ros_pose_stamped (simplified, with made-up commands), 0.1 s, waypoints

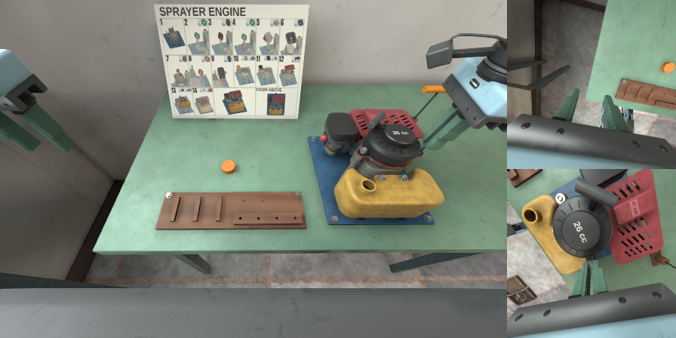R 456 -333 147, 0 0 -100, 98 -19 0, 7. L 414 320 188, 0 1 -100, 0 -100 -1, 44. Base. Head 0 54. Camera 212 0 397, 58 0 -81, 0 -100 0
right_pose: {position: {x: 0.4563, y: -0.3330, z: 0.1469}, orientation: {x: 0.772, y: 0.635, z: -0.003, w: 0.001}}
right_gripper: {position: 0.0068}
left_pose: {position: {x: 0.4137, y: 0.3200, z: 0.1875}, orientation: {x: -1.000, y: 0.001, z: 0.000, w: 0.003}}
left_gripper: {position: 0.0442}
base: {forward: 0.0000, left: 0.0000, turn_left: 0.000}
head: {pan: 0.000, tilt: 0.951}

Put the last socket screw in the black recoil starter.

right_pose: {position: {x: 0.4564, y: -0.3329, z: 0.1414}, orientation: {x: 0.773, y: 0.635, z: -0.003, w: 0.001}}
right_gripper: {position: 0.0043}
left_pose: {position: {x: 0.4132, y: 0.3190, z: 0.1873}, orientation: {x: -1.000, y: 0.003, z: 0.000, w: 0.002}}
base: {forward: 0.0002, left: -0.0002, turn_left: 0.000}
head: {pan: 0.006, tilt: 0.943}
